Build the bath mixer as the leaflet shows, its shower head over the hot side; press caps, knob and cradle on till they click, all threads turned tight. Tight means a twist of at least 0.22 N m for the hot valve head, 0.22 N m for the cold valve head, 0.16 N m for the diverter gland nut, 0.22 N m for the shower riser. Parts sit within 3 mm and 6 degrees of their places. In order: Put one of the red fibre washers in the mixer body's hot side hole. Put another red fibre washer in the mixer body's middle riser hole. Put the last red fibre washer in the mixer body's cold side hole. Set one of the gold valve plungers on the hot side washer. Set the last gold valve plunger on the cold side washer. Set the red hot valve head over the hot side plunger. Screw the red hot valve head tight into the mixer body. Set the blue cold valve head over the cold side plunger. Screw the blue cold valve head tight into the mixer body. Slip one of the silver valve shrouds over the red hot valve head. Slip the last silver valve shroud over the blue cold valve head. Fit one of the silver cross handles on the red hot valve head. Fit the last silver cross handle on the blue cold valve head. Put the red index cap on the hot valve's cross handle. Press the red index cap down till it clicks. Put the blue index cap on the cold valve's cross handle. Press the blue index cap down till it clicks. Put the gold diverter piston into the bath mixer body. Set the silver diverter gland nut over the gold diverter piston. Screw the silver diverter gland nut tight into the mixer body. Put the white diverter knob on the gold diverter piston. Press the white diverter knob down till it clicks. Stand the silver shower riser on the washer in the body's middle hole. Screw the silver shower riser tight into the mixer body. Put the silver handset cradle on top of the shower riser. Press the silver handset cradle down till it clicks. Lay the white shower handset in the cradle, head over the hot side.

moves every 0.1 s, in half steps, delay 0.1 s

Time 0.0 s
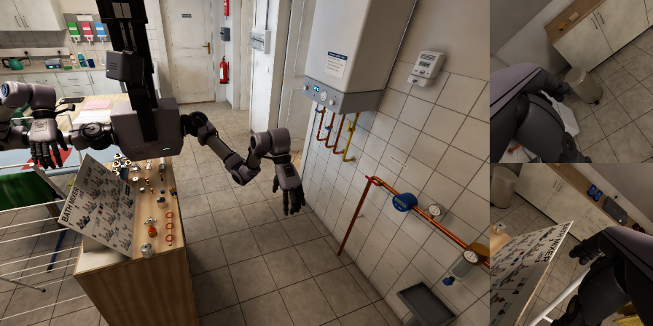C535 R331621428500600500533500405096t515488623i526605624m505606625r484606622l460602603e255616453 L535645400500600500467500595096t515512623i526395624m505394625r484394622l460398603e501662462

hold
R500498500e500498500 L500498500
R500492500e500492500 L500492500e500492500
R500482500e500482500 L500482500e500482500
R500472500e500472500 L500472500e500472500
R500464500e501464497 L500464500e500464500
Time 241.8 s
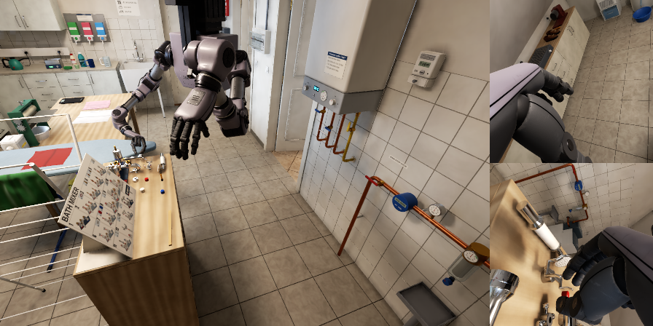C535 R344688546512577437598481496023t515528624i522566625m505566625r489540566l473537560e350610632 L467576381500600500551500586096t515512623i526395624m505394625r484394622l460398603e492593448

B446518499
B448517499
B456514499
B468510500
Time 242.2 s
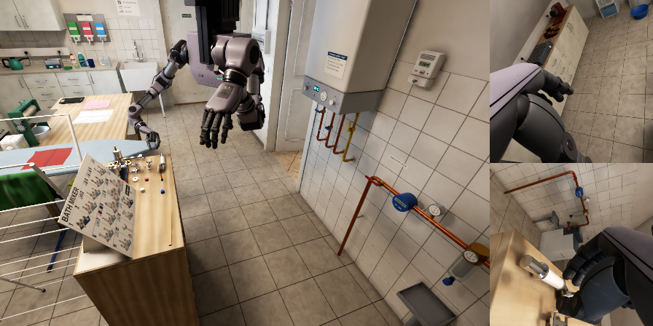C535 R361688562512577437598481495023t515528624i522566625m505566625r489540566l473537560e367610647 L483577396500600500551500586096t515512623i526395624m505394625r484394622l460398603e508593462

B483505500
hold
hold
hold
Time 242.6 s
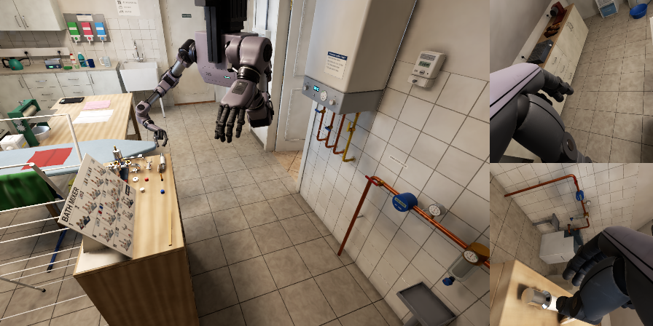C535 R368688568512577437598481495023t515528624i522566625m505566625r489540566l473537560e374610653 L490576403500600500552500586096t515512623i526395624m505394625r484394622l460398603e516593469

hold
hold
R496500495503514495500
R492502488506530490500t500496500i500504500m500504500
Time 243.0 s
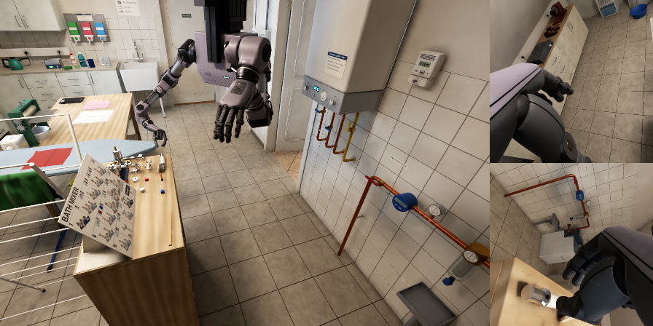C535 R368688567512577437598480494023t515528624i522566625m505566625r489540566l473537560e374609653 L490576402500600500552500586096t515512623i526395624m505394625r484394622l460398603e515593468

R488504480508544485500t500492500i501507500m500507500
R485504477510552483500t500489500i501510500m500510500
R483502476512556482500t500489500i501511500m500511500
R482502474511558480500t500489500i501511500m500511500
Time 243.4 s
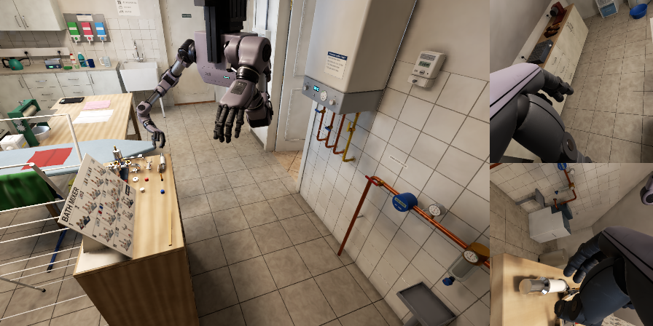C535 R365689564502579439590472466036t515521625i523572625m505572625r489540566l473537560e374609655 L490576402500600500552500586096t515512623i526395624m505394625r484394622l460398603e515593468

R482504474511560480500t500489500i501511500m500511500
R484504473510558483500t500490500i501510500m500509500
R484504473512560482500
R484504471511560480500
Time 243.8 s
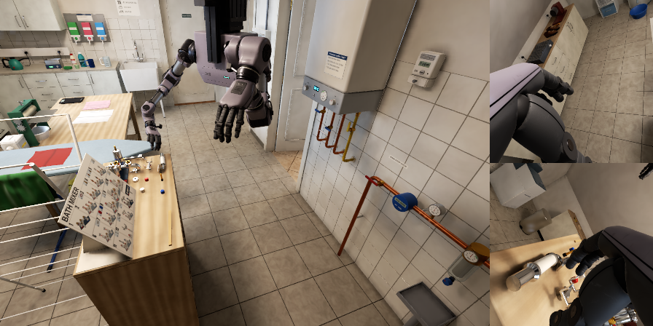C535 R361690559489585448564466431062t515508625i524586625m505586626r489540566l473537560e377608657 L490576402500600500552500586096t515512623i526395624m505394625r484394622l460398603e515593468

R484504473510558483500
R484502471510556483500
R484502471510556483500
R480502472510556485500
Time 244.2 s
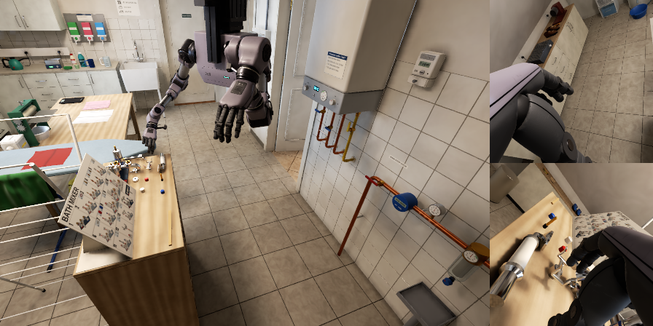C535 R357691554483591462525466409069t515505625i524589625m505588625r489540566l473537560e391617658 L490576402500600500552500586096t515512623i526395624m505394625r484394622l460398603e515593468

R480504472510558485500
R479504471512558484500
R479504471512560482500
R480504472512560482500
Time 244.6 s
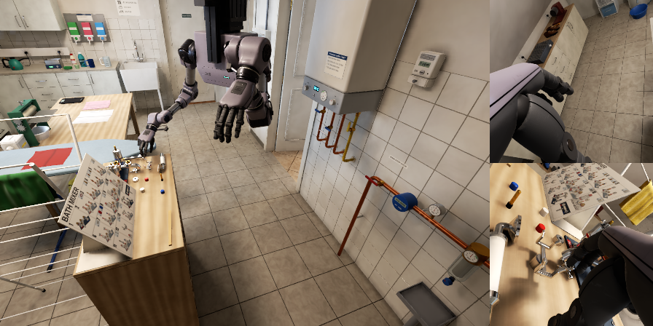C535 R353692548483595475482473406069t515505625i524589625m505588625r489540566l473537560e408630648 L490576402500600500552500586096t515512623i526395624m505394625r484394622l460398603e515593468

R478504473514562482500
R477504471514560482500
R477504471514560482500
R478506473514558484500
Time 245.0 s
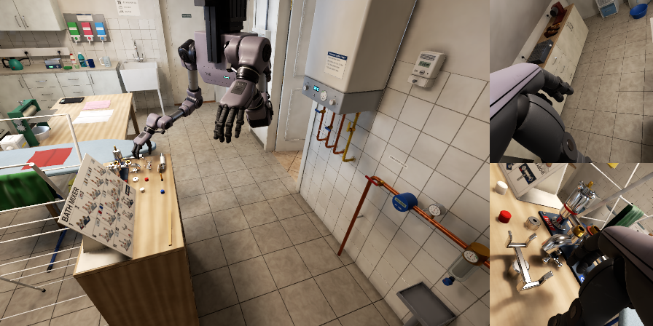C535 R349692543490599489441485420069t515505625i524589625m505588625r489540566l473537560e416639632 L490576402500600500551500586096t515512623i526395624m505394625r484394622l460398603e515593468

R481504476513550486500
R485502483509538489500
R492502492507522494500
hold
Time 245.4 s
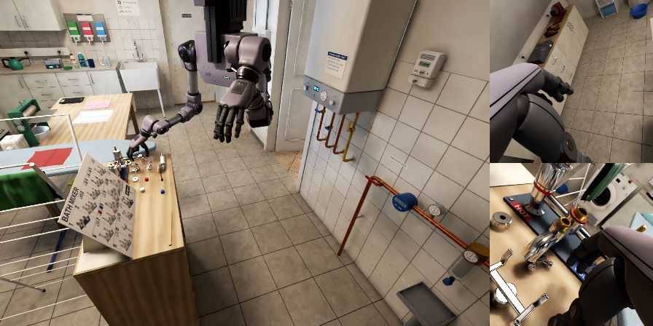C535 R345693538499600499415499447069t515505625i524589625m505588625r489540566l473537560e417643615 L490576402500600500552500586096t515512623i526395624m505394625r484394622l460398603e515593468

hold
R500500500500500500500
R500498500
R500486500
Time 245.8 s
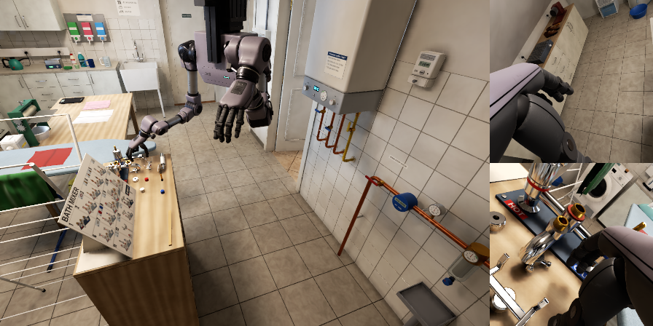C535 R345693538500600500414500449069t515505625i524589625m505588625r489540566l473537560e417643614 L490576402500600500552500586096t515512623i526395624m505394625r484394622l460398603e515593468

R500468500
R498470501
R498484501
hold
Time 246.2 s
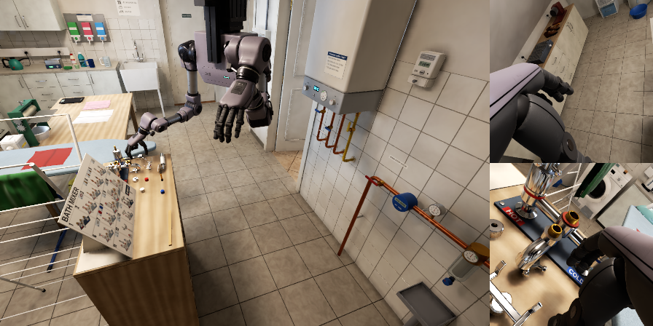C535 R345688538500600500414500449069t515505625i524589625m505588625r489540566l473537560e417643615 L490576402500600500552500586096t515512623i526395624m505394625r484394622l460398603e515593468

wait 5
R499500498
hold
hold
hold
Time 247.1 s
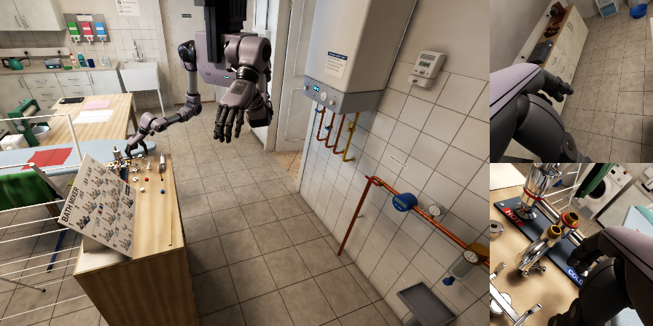C535 R345688538500600500414500449069t515505625i524589625m505588625r489540566l473537560e417643614 L490576402500600500552500586096t515512623i526395624m505394625r484394622l460398603e515593468

hold
Rt500497500i500503501m500493498
Rt500492500i501509501m500476488
Rt500486499i501513500m500459466
Rt500486498i501512498m500466458
Rm500480463
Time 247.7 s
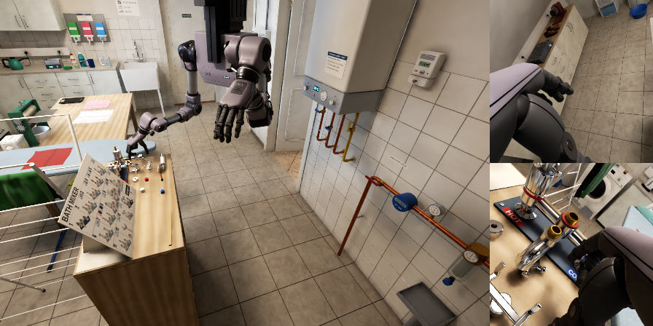C535 R345688538500600500414500449068t515495624i525601626m505554604r489540566l473537560e417643614 L490576402500600500552500586096t515512623i526395624m505394625r484394622l460398603e515593468

hold
Rm500499492
Rm500500497
hold
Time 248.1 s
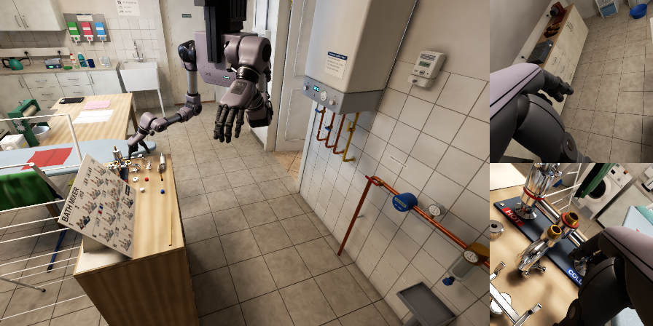C535 R345688538500600500414500449069t514488623i525601626m505544574r489540566l473537560e417643614 L490576402500600500552500586096t515512623i526395624m505394625r484394622l460398603e515593468

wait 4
R495504497493504498500t501509502i500499500
R490506494487510497500t501512502i500496500
R486508494484512496500t500514501i499494499
R487510491484512496500t500513500i500495498
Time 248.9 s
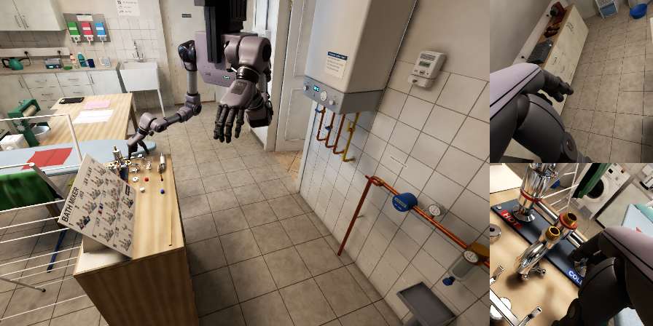C535 R343689537501600495413498452060t515495624i525596627m505544574r489540566l473537560e416643615 L490576402500600500552500586096t515512623i526395624m505394625r484394622l460398603e515593468

R487510491486512496500t500511500i500497498
R489510491487510497500t500511500i500496499
R491512490487510497500t500511500i499493500
R493514491489508497500t500511500i499490500
